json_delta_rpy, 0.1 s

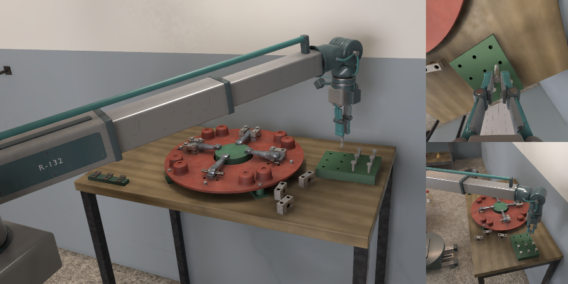R 855 -552 931, 0 0 -100, 88 -48 0, 12. Camera -374 -805 1468, 80 44 -41, 45 -89 -9

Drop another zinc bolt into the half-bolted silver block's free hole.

{"arm": {"position": {"x": -10.8, "y": 22.6, "z": 1.7}, "rotation": {"roll": 0.0, "pitch": 0.0, "yaw": 4.0}, "grip": 0.00}}
